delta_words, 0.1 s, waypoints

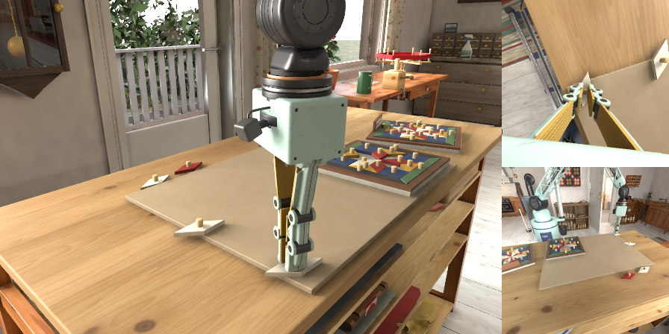R 58 324 504, 0 100 0, -36 0 93, 11. Camera 1198, -1 35 94, 100 2 0

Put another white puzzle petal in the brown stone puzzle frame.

R up 20 away 1 tipaway 0 close 11
